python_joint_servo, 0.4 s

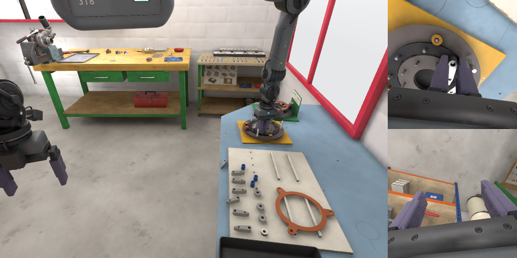R joints 65 56 -95 126 -76 -26 157, 307 -243 259, 0 0 -100, 0 100 0, 94. L joints 5 81 -106 84 10 -2 -93, -10 592 56, 0 -1 -100, -8 -100 1, 17. Torso joints 617. Base. Camera 753 -5 613, -82 25 -52, 30 95 -1
right.servo_j([1.128, 0.980, -1.654, 2.193, -1.335, -0.459, 2.740])
right.gripper.move(0.094)
left.servo_j([0.093, 1.416, -1.843, 1.461, 0.177, -0.041, -1.619])
left.gripper.move(0.017)
torso.move(0.617)
base.move(0.000, 0.000, 0.000)

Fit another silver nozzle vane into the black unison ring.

left.servo_j([0.093, 1.424, -1.843, 1.472, 0.176, -0.044, -1.622])
